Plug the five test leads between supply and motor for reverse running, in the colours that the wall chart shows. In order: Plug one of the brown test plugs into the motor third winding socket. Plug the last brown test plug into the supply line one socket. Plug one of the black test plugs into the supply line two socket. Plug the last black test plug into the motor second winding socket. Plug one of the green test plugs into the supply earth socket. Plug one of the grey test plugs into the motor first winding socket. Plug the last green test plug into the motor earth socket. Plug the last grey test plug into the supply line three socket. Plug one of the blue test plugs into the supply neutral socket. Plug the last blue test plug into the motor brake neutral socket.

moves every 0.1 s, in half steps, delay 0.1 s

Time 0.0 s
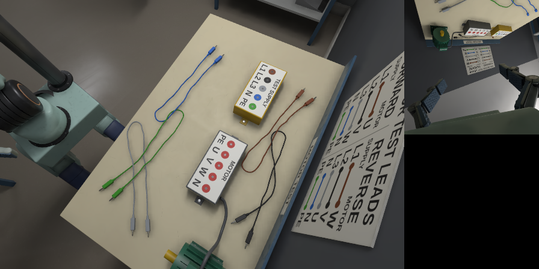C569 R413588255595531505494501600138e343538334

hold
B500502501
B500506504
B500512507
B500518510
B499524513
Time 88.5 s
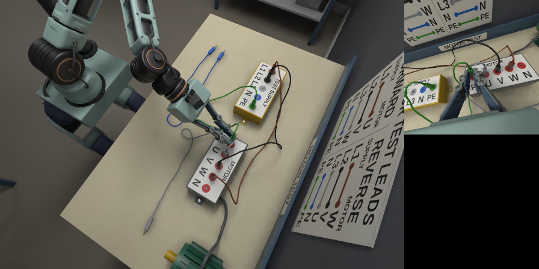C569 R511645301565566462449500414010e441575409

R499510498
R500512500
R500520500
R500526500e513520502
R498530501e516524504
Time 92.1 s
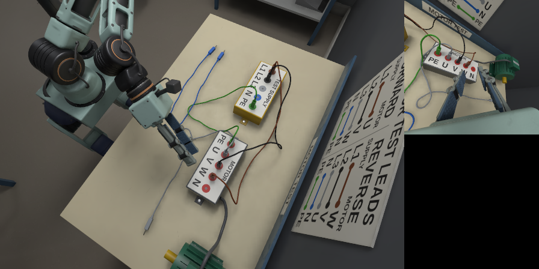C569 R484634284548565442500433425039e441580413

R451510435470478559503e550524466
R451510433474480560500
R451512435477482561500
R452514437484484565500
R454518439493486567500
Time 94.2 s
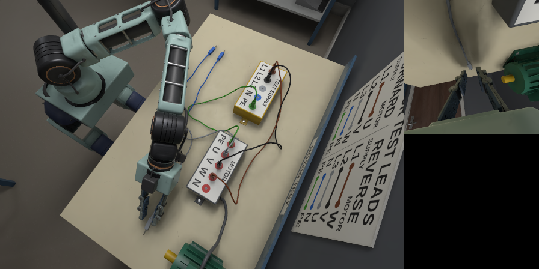C569 R456659248471571436591500459028e474609380

R492526488
R496518493500498500500
R499512496
R499506498
hold
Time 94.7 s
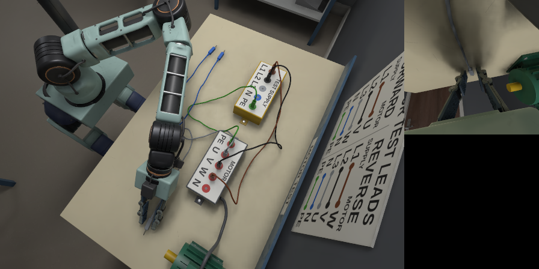C569 R454665245472571436592500461028e475611378

R499502498500500500472
hold
hold
hold
hold
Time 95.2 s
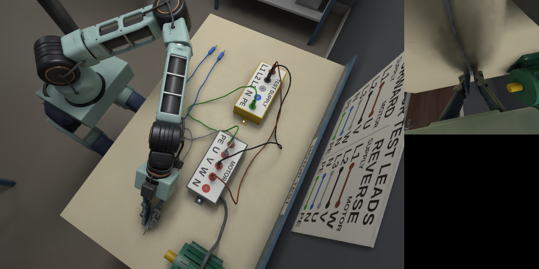C569 R454665245472571436592500460011e475611378

hold
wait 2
R500492500
R501482502
R501464502499500498500
R503448503499502496500
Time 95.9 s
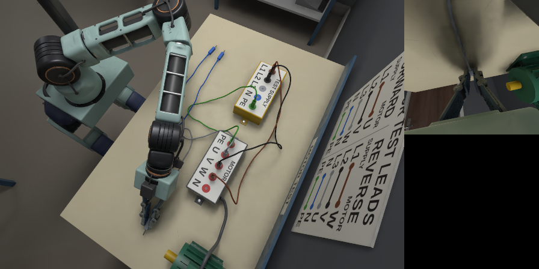C569 R454664245472571436592500461010e474610378

R507428508498502488500
R512414513496502480500
R516398518495504470500
R522394525493506462500
R526396532492508459500e465450538
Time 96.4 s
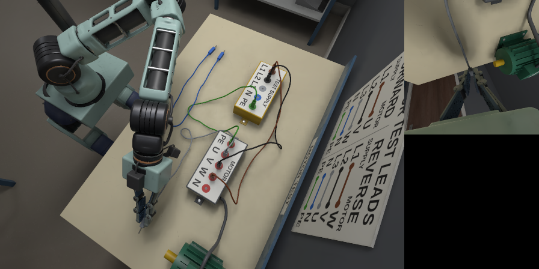C569 R457643248482573434590485459010e470597382

R533406540492508454500e465462544
R545430551497510455500
R555450565501510456500
R565474578505510455500
R572490587507510454500
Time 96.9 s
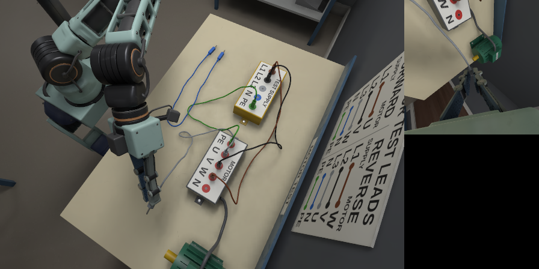C569 R467621261507572431572449453010e460587395

R578498591507512454500
R579500595509512455500
R577500596514512458500
R576500594518514457500
R578500593519514459500e466536546
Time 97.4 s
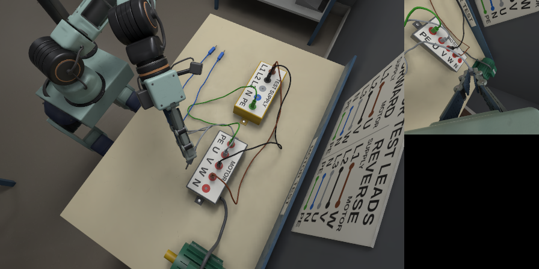C569 R490619288532569435535428440010e447597417

R576502594521514460500e468538541
R577502596524516461500
R576500594526516463500
R578500593527518465500
R576500594529518466500e479526521
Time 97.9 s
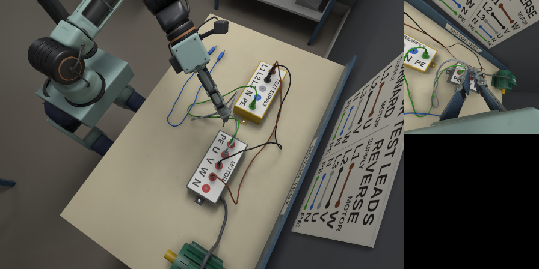C569 R509619311546567442502434425010e441605425

R576502594530518468500e484522515
R574508593533518469500e487518512
R570522587535518471500e490518509
R564538579536520473500e490520509
R551554564537520476500e495522506
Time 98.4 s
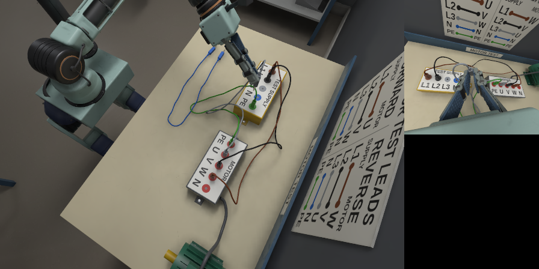C569 R529621337556568452471461412010e437612429

R540562551535520479500
R527564534532516482500
R515560521526512488500
R507550508517508493500
R502538501509506495500
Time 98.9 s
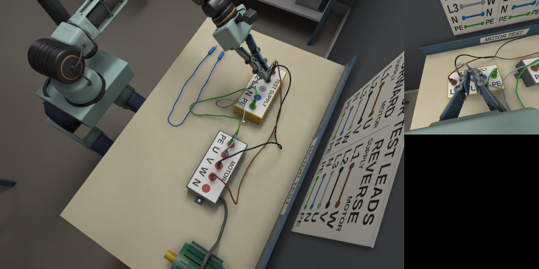C569 R539637349561570462452495412010e435617431

R500526500e497516503
R500516500502500499500e502512499
hold
hold
hold
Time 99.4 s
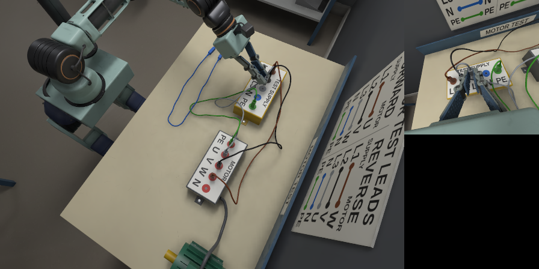C569 R540644349562570464450500414010e434620431

R499502498
R497504497
R496508495
R497510497
R499510498
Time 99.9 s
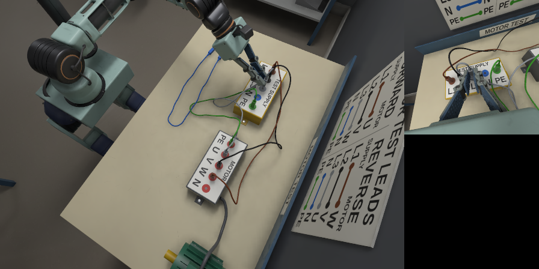C569 R539645348562570464450500414010e434621431

R500510500
R500510500
R500510500
hold
hold
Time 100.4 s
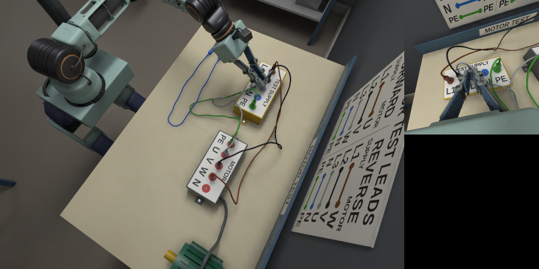C569 R539647348562570464450500414010e434622431

R500508500
R500514500
R500522500
R500528500
R500532500e500520500
R500536500
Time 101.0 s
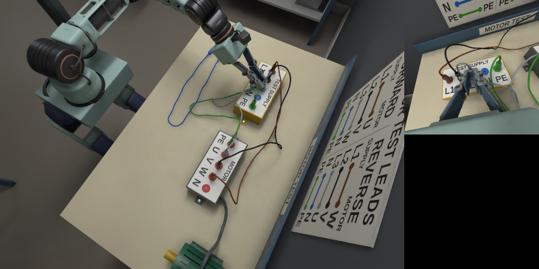C569 R539649348563569464450500414010e433623432

R500532500
R499528498
R499518498
R499508498
R499500498
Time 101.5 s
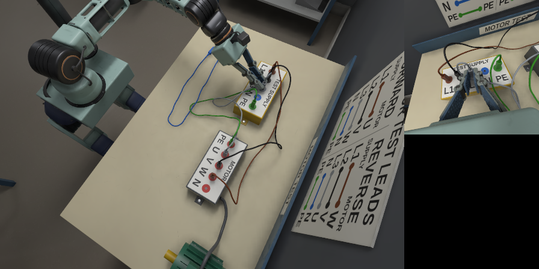C569 R539650348563568463450500414010e433625432

R499496498
R500494500
hold
hold
R498498501
R498500501499500498513
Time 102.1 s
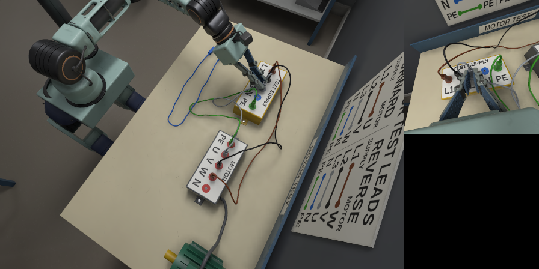C569 R539650348561571464450500414010e434623431

hold
hold
hold
R498500501
R493490504
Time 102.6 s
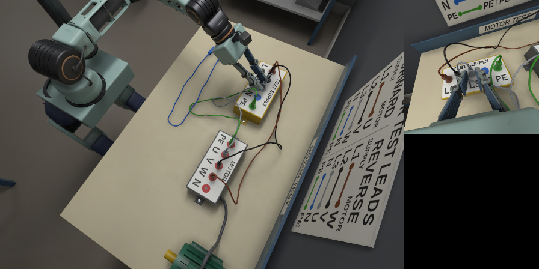C569 R539650348562570464450500414024e434623432

R484478509e493494506
R475462514e482490510
R470452517e476476511
R467442521497494503500e474470512
R468434518491486505503e478468509
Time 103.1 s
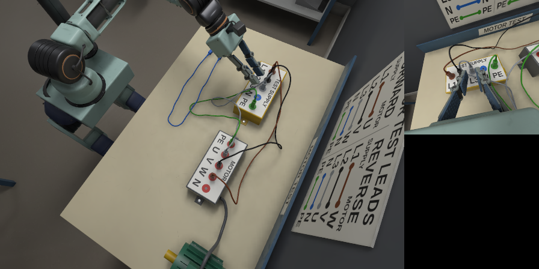C569 R534642351562570464450500413024e430620434

R474446518483474507500
R482462516478462511506
R484484515472450512500
R484500517467442514504e485484505
R482510518465442515500e490494503
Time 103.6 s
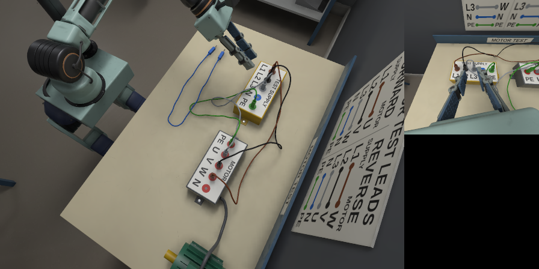C569 R527630356566569472478482404030e424611436

R483512520464440513504e492496502
R485512519464440511500
R484512517461440508504
R482512518461440508500e498500501
R483512520461440508503e504504499
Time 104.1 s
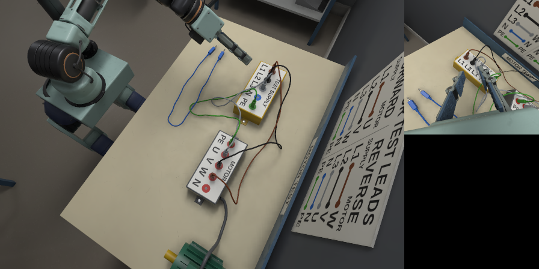C569 R523633361571570486533451420043e421610437

R485512519459440504500e502504499
R482512518461440501500e504504499
R482510518461440501500e508510500
R482512518460440499500e511510497
R482512518460438499500e515508495
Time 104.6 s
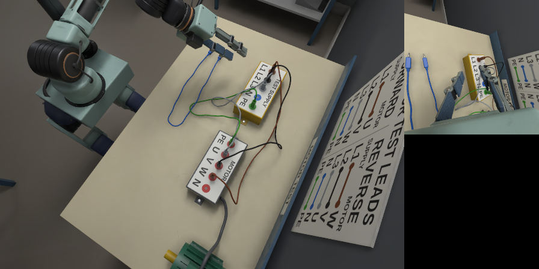C569 R518636366572570501567431472046e422612436

R482512518460440498500
R484512517461440495500
R482512518460440493500e515514495
R482512518460440491500e508494493
R483512520462440491500e499470496
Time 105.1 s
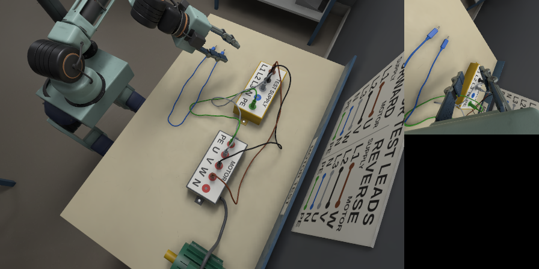C569 R513639371570570515561431538046e426615435

R481510520464438490500e496454495
R482510518463440488500e494450493
R482512518464440486500e494452493
R482512518466440485500e498450488
R482512518466440483500e496448487
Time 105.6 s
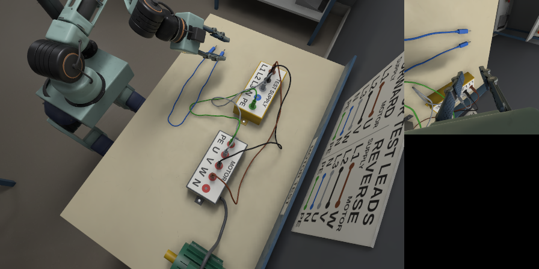C569 R508642377564570530518448584046e424604434

R482510518466438483500e500452485
R480510518467438481500e501450481
R482512518471440480500e500446479
R484518515473440479500e507448475
R487524512473444479500e508454472
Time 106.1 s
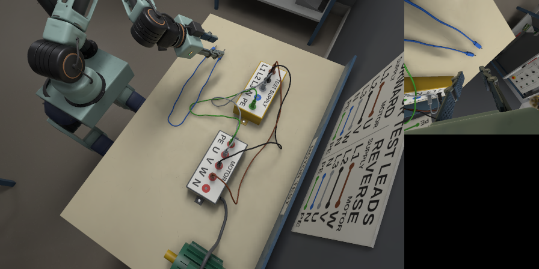C569 R503646382556571543459478589046e424590430

R490530509478454484500e512476484
R493530506486468488500e519502492
R499528502491482492500
R499522502495492497500
R498512501
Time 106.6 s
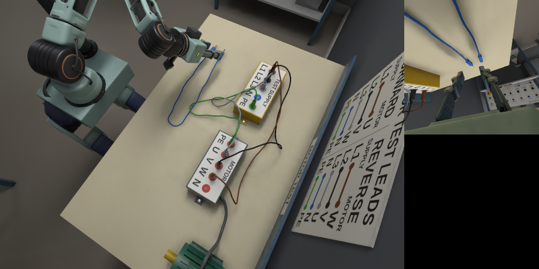C569 R501653384548571551428500569046e428586426

hold
hold
hold
R505504503500494500490e510492491
R512512505500488500482e521486481
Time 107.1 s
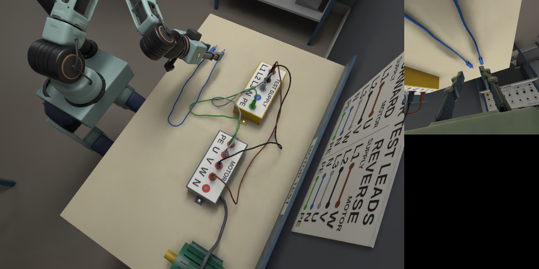C569 R501655384547572551426500567045e429586425

R519520509500480500500e537492472
R524526511500472500500e547490463
R525530513500474500500e542486460
R521528513500478500500e533496471
R514524512500488500500
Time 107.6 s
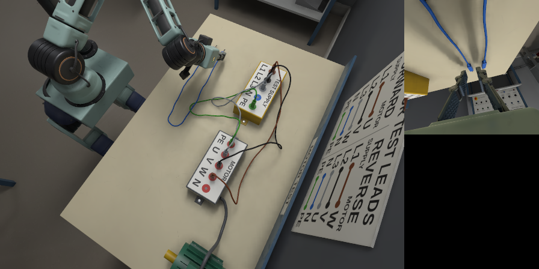C569 R507661387536572560414500551028e438583418

R509522510500496500500
R504516507
R502512506
hold
hold
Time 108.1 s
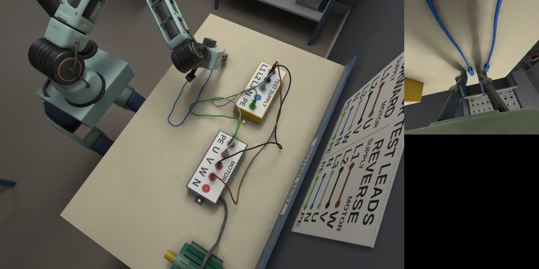C569 R508665389533572561412500548028e441585416

R501504502500500500490
R501504502500500500490
R501504502500500500490
R502504499500500500476
hold
R500502500
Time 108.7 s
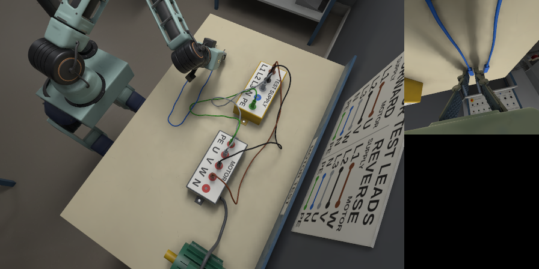C569 R508665389533571562412499548013e441586416

hold
hold
hold
hold
Re496484495
Re492452475
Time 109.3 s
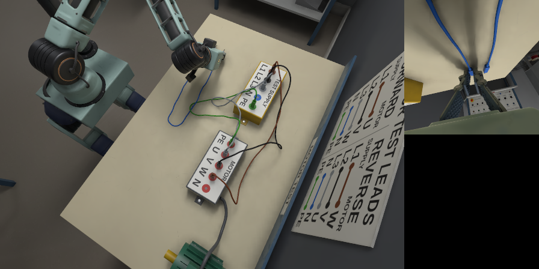C569 R508665389533571562412500548010e441586416

Re490430459
Re489426449
Re489426443
R501502498e490434440
Re489440436
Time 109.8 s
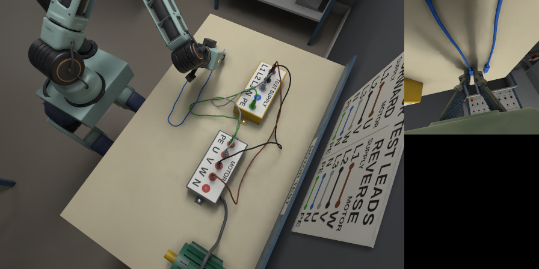C569 R508665390533571562412500548010e439569405

Re489446436
Re488436418
Re484420390
Re488450420
R501502502498502501500e490468440
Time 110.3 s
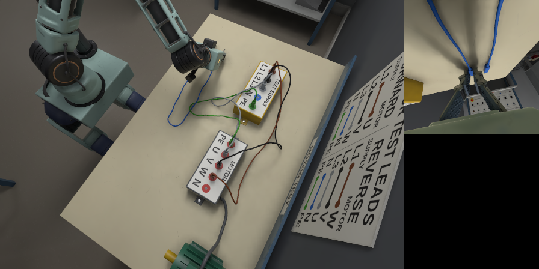C569 R509665389533571562412500548010e437555387

Re491472444
Re496478445
R500502500e496482447
Re495486449
Re496490451
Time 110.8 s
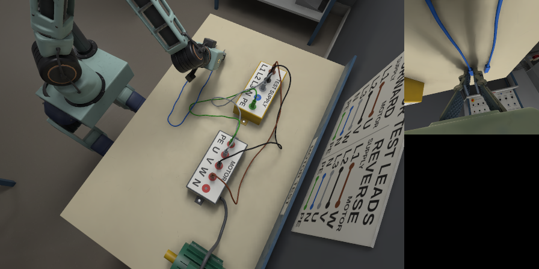C569 R508665389534572561412500548010e435548372

Re498492452
Re499494456
Re497494457
R500504500e498496459
Re499498461
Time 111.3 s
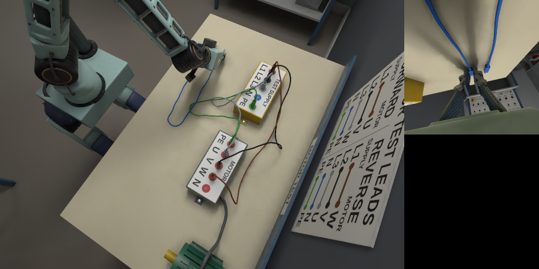C569 R508665389534572561412500548010e433545359

Re499498461
Re499500461
Re498502459
R500500500e496500468
R500492500e492496486
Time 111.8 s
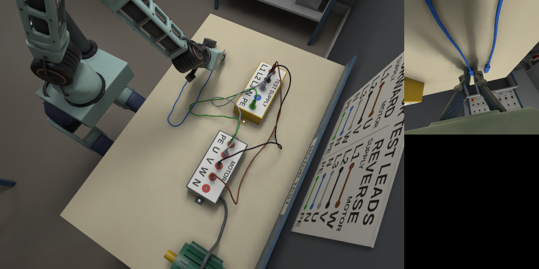C569 R508665389534571561412500548010e432545348

R499478498
R501460498500502500500
R503452495502510501500
R506454492507524504500
R509458487510538505500
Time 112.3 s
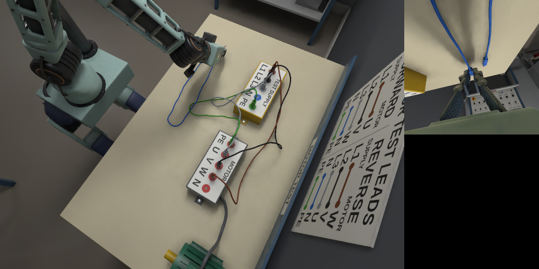C569 R509658389535572560414499551010e426542348

R511464482512552507500
R513472479515560508500
R514476477515566508500
R515478474517568507500
R513478475521566506500
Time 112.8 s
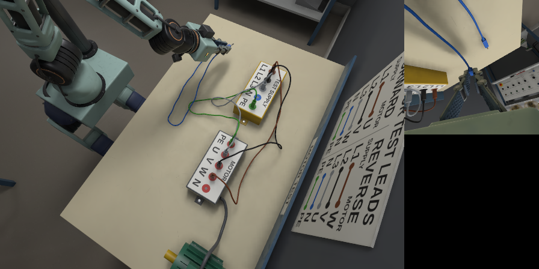C569 R512649384557568546449486585010e412536351

R511480476524560503500
R512484478526556503500
R512488478527552500500
R513490475527550498500
R515490473526552496500
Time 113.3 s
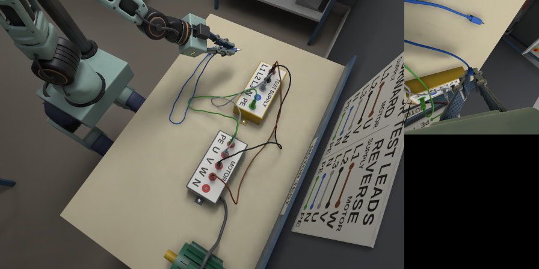C569 R516644377575562521505462592010e405535355

R514492471530554497500
R514494469536554495500
R515492468542556494500
R517492468546556492500
R517492468548556492500
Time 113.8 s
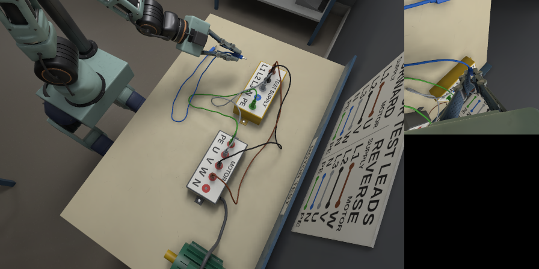C569 R520642369583556500543435562010e407535357

R515494468547554490500
R516494470545552491500
R515492468549552489500
R515492468551548489500
R515492468550546487500
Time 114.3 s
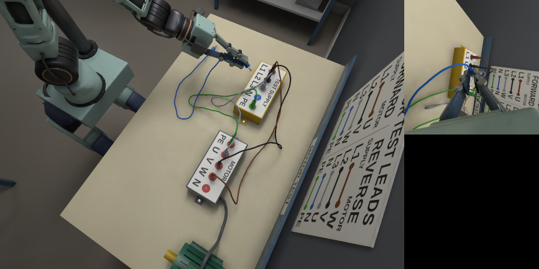C569 R524640361584552484554416507010e410536358

R516492470552548486500
R516494470552548486500
R514494471550546487500
R514492471550546487500
R514490471550544487500
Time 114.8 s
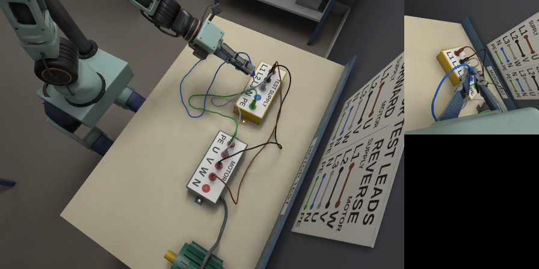C569 R528638353580553472532422446010e413537358

R516488470552546486500
R515488473552546486500
R515488473551548489500
R514492471549550489500
R511498476547548490500
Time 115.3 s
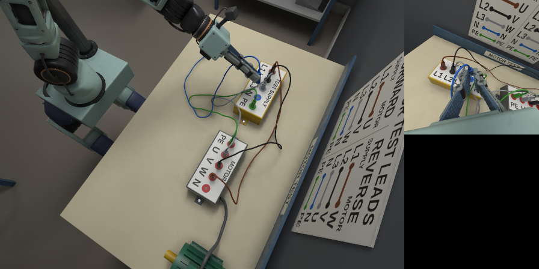C569 R532635345573559465491458410010e415537357

R509508483545546491500
R507520488539540492500
R504530493530530495500
R501536496520518496500
R499534498510510499500
